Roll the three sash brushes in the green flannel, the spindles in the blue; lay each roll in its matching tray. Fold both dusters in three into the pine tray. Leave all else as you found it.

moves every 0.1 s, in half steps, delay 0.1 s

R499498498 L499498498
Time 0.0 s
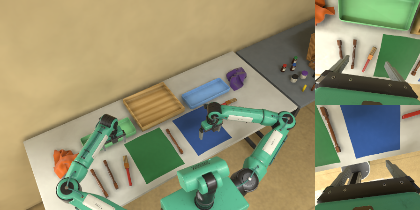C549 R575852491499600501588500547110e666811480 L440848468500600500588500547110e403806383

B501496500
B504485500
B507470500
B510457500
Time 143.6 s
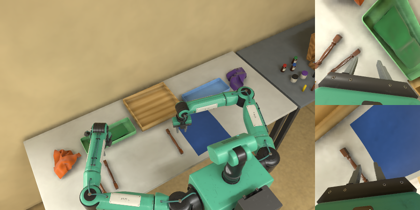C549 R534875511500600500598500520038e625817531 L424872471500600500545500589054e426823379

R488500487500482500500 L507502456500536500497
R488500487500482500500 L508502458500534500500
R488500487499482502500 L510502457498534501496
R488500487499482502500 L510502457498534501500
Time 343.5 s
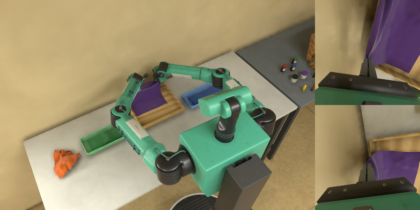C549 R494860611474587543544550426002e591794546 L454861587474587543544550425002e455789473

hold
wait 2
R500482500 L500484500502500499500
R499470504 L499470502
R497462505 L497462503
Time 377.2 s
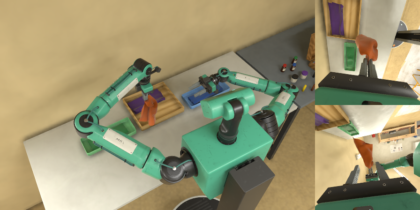C549 R552810531413518454547500412050e688806518 L488786497500600499548499412004e433743419

B460500500
B476500500
hold
hold
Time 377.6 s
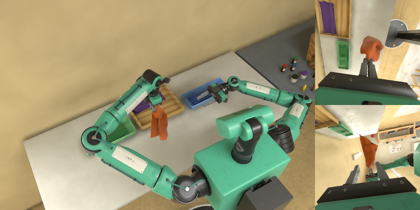C549 R560809517413518454547501412050e692806508 L495785482500600500548500412004e439744410

hold
hold
hold
hold
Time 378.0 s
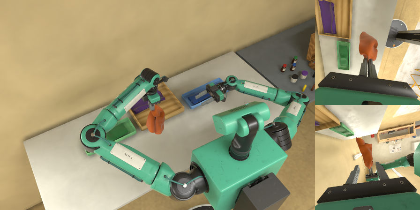C549 R559810519413518454547500412050e693806508 L494786484500600500548499412004e439744410

hold
hold
hold
hold
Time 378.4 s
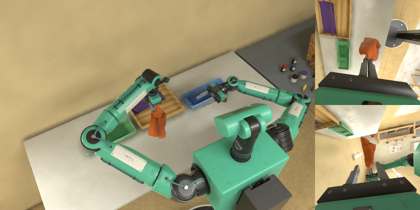C549 R559810518413518454547500412050e693806508 L494786484500600500548500412004e439744410

hold
hold
hold
hold
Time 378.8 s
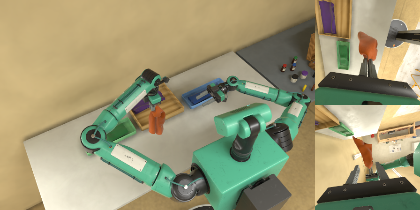C549 R559810518413518454547500412050e693806508 L495786483500600500548500412004e439744410

hold
hold
hold
hold
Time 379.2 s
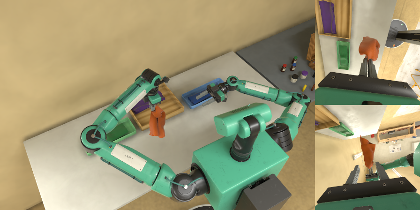C549 R559810518413518454547500412050e693806508 L494786484500600500548500412004e439744410

hold
hold
hold
hold
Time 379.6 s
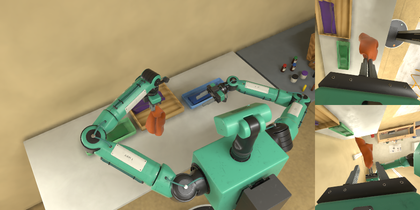C549 R559810518413518454547500412050e693806508 L494786484500600500548500412004e439744410

hold
hold
hold
hold
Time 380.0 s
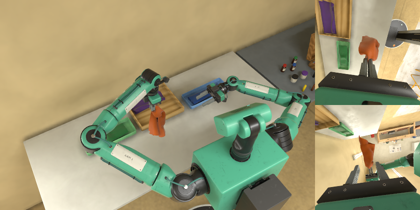C549 R559810518413518454547500412050e693806508 L494786484500600500548500412004e439744410

hold
hold
hold
hold
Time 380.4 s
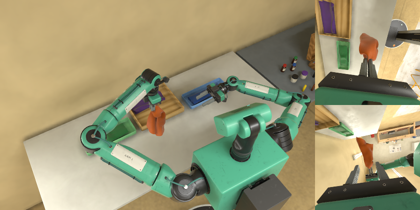C549 R559810518413518454547500412050e693806508 L494786484500600500548500412004e439744410

hold
hold
hold
hold
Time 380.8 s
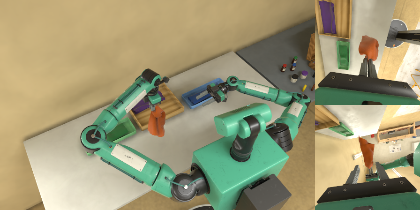C549 R559810518413518454547500412050e693806508 L494786484500600500548500412004e439744410

hold
hold
hold
hold
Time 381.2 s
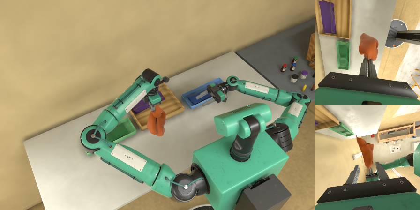C549 R559810518413518454547500412050e693806508 L494786484500600500548500412004e439744410

hold
hold
hold
hold
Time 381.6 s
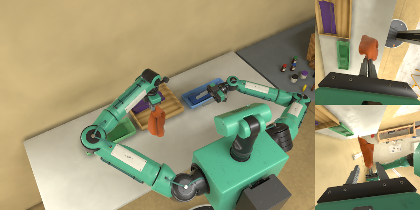C549 R559810518413518454547500412050e693806508 L494786484500600500548500412004e439744410

hold
hold
hold
hold
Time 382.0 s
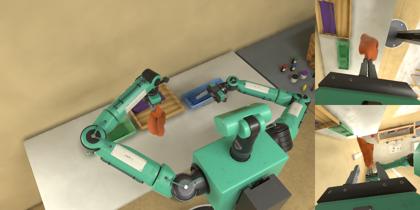C549 R559810518413518454547500412050e693806508 L494786484500600500548500412004e439744410

hold
hold
hold
hold
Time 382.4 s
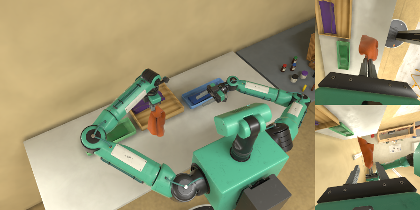C549 R559810518413518454547500412050e693806508 L494786484500600500548500412004e439744410

hold
hold
hold
hold
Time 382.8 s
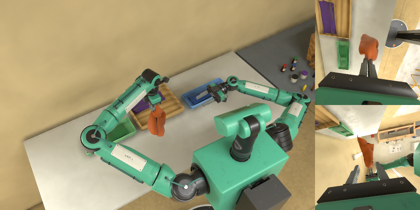C549 R559810518413518454547500412050e693806508 L494786484500600500548500412004e439744410

hold
hold
hold
hold
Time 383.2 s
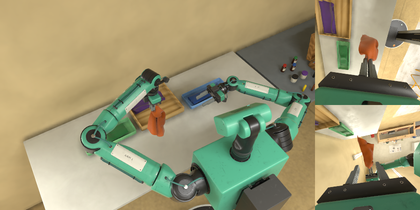C549 R559810518413518454547500412050e693806508 L494786484500600500548500412004e439744410

hold
hold
hold
hold
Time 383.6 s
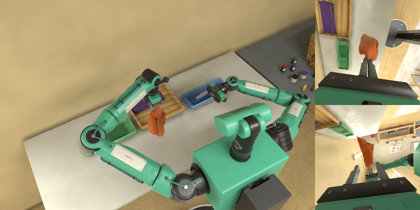C549 R559810518413518454547500412050e693806508 L494786484500600500548500412004e439744410

hold
hold
hold
hold
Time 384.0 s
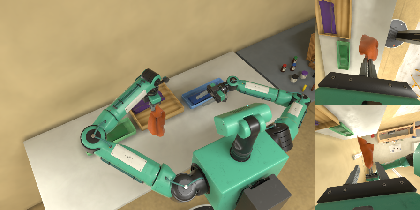C549 R559810518413518454547500412050e693806508 L494786484500600500548500412004e439744410

hold
hold
hold
hold
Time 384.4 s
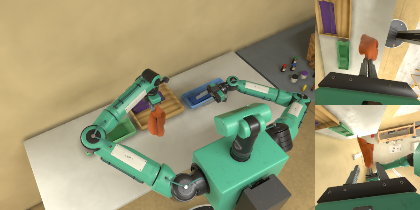C549 R559810518413518454547500412050e693806508 L494786484500600500548500412004e439744410

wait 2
R496502495 L499496498500492500500
R493504490501502502500 L500494500500484500500
R487508485499504502500 L501492502500474500500
R485510484499506504500 L503492503500466500500
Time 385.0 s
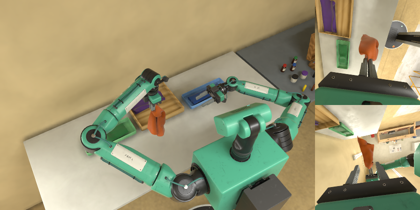C549 R557811517412517455546500411050e692807508 L495785484500600500557500418004e439743410

R484512482499506504500 L503490503500462500500
R484512482499506504500 L501490504500462500500
R484512482499504504500 L501490504500462500500e507486504
R484512482499504504500 L503490503502462499500e507486504
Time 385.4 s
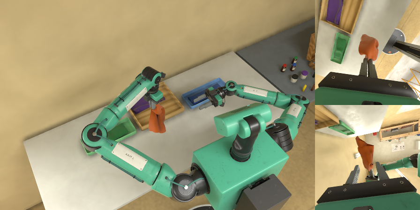C549 R554814513410513458542501409050e692811507 L495784486500600500578500437004e441740411

R484512482499506504500 L503490503502462499500e507486504
R482512481499506504500 L501490502500462500500
R482512481499506502500 L501490504500462500500
R484512482499506502500 L501490504500462500500
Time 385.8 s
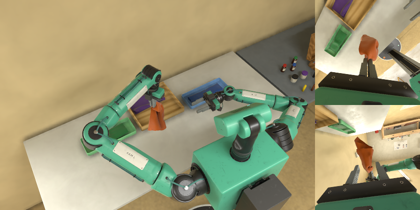C549 R551816510408510461539502408050e690814506 L495782487500600500591500458004e442738411

R484512482499506504500 L501490504500462500500
R484512482499504504497 L503490503500462500500
R484512482499504504500 L503490503500464500500
R484512482499506504500 L501490504502464499500e509484503
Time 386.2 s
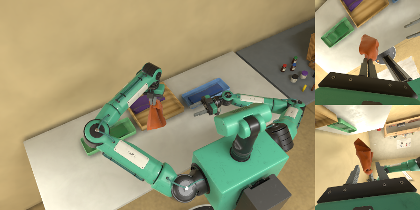C549 R547819507407508465536502407047e689818505 L496780488500600500599500484004e443736412

R483510484499506504500 L501490504502462499500
R482512482499506504500 L503488503500462500500
R484512482499506504500 L503490503500462500500
R484512482499504504500 L501490504500462500500
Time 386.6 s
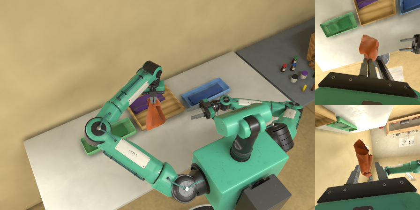C549 R543822504405504469531502405047e687822504 L496778490500600500599500512004e445732412

R485512484499504502500 L501490504500462500500
R484512482499506502500 L501490504500462500500
R484512482499506504500 L503490503502464499500e511484503
R484512482499506504500 L502490501502464499500
